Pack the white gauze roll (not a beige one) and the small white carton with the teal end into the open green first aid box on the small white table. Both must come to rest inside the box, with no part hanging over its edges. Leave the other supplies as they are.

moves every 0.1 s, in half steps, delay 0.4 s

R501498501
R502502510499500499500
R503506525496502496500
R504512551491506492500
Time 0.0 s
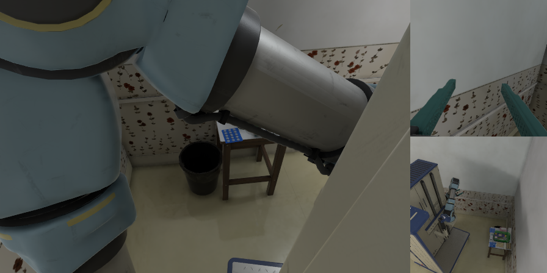C544 R431590284416507554555504584080e482505289

R508518576487508488500
R510522595483510483500e528468579
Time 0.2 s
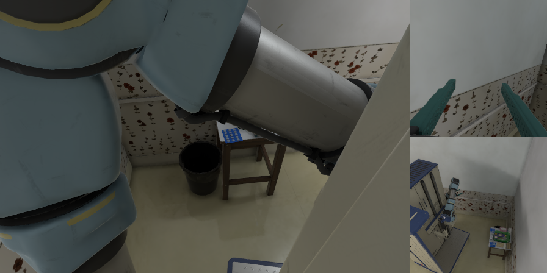C544 R431590284416508554555504584080e483505289

R511526607480510481500
R513526611480510481500
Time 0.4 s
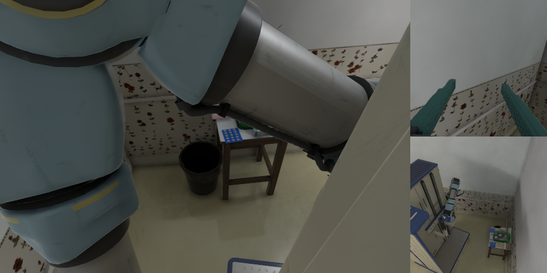C544 R431592288417510555556505583080e483504291

R514528610480510481500
R518528608481512482500e547470578
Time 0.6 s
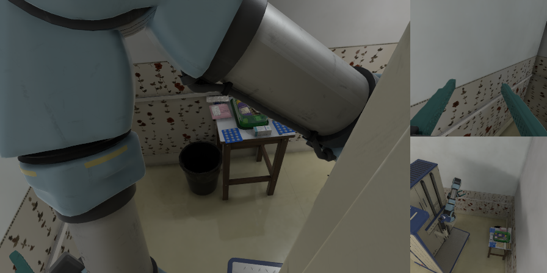C544 R432594297420518557559506581080e485502297

R524526608480512484500
R530526605480512484500
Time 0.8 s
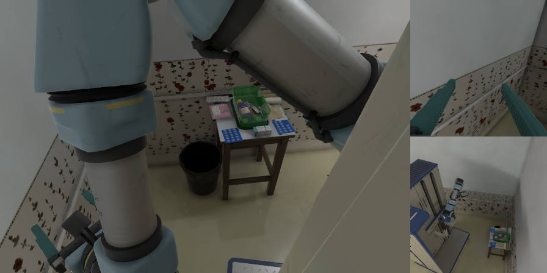C544 R433598312425530558563508577080e491496310

R534526604481510485500
R538526602483510486500
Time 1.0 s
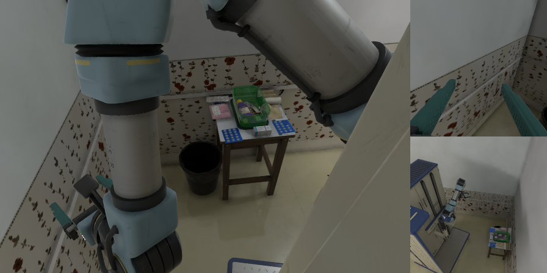C544 R435601324429539559567509574080e496493318

R542526604484512488500
R548524601484512488500
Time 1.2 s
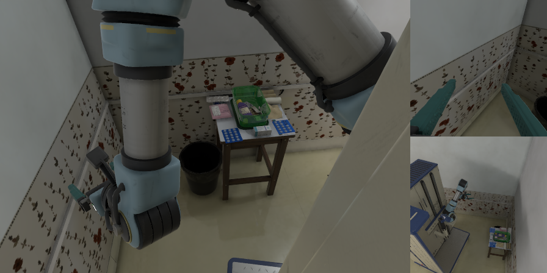C544 R438604335435548559571510570080e501491326

R552522599484510488500
R556522595486510489500
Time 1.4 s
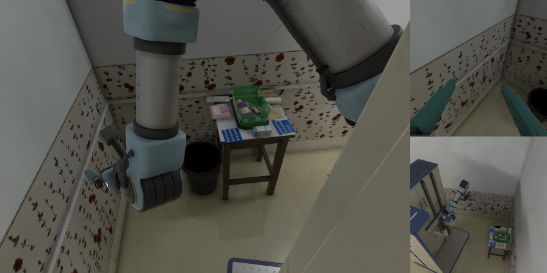C544 R440606344438553558573511568080e504490329

R559522592487512490500
R563524590488512492500
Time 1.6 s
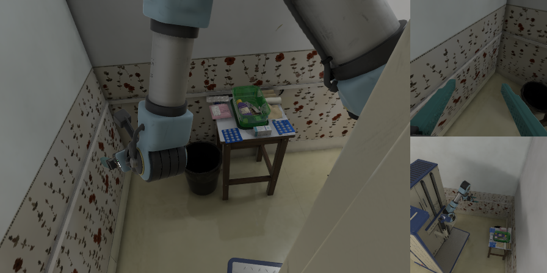C544 R445609355444559557576511564080e509488334

R567522589490512493500
R572522584491512495500
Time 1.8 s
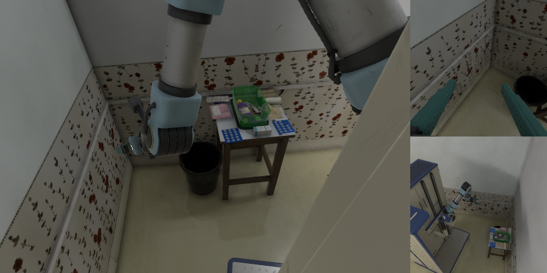C544 R452612369450566555580511559080e517487342

R576522580493512493500
R580522579494512494500
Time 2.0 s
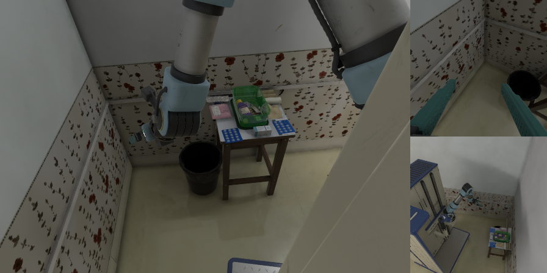C544 R457614376453569555582511556080e520487344

R583520576496512496500
R587520571496514496500e562516548
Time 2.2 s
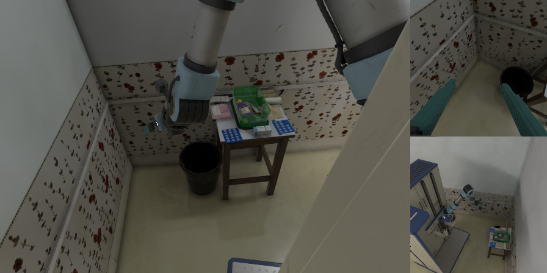C544 R467617388458573554585511551080e527488351

R588520567497514497500e581524557
R591520564500512497500e586526554
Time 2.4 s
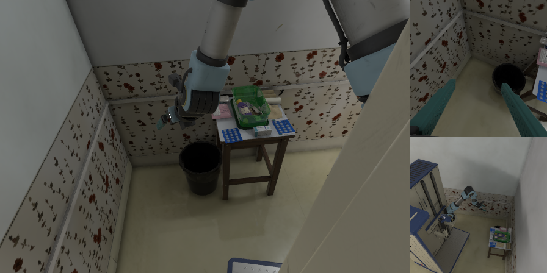C544 R473619395462575554587510548080e529488353

R595520560500512497500e586526546
R598520554500512497500e590528541
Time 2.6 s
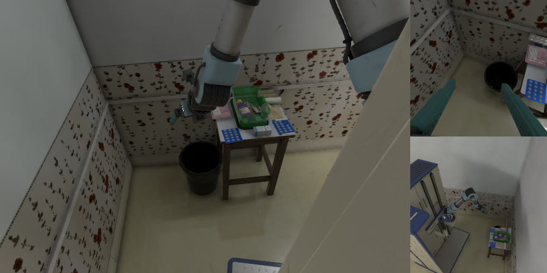C544 R482622403465576554589509544080e534489357

R600520551503512497500e593530536
R602520547504512498500e596534530
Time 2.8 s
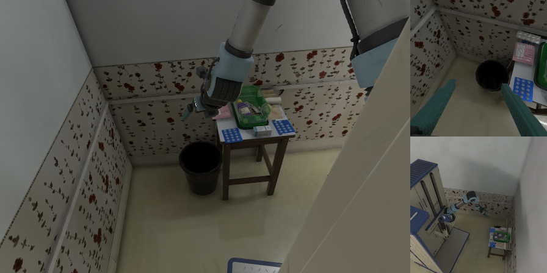C544 R492624410469577556592509539080e543491363

R602518544504512498500e601536524
R604518541506512497500e604538519
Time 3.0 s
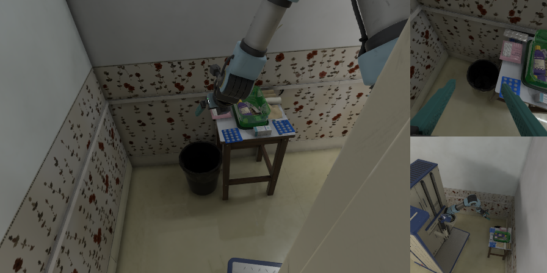C544 R502626417473578557594508535080e552494368

R604522538506514497500e606544513
R601532536506514497500e605556511
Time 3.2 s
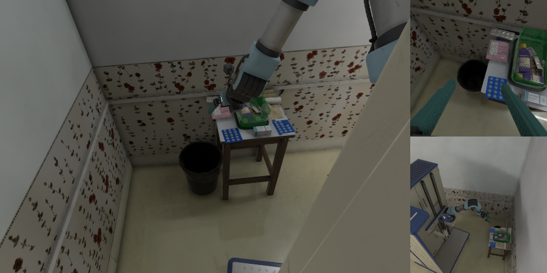C544 R516630424477577559595506529080e567499374

R597546531506512497500e592562513
R584558525503512497500e565564515
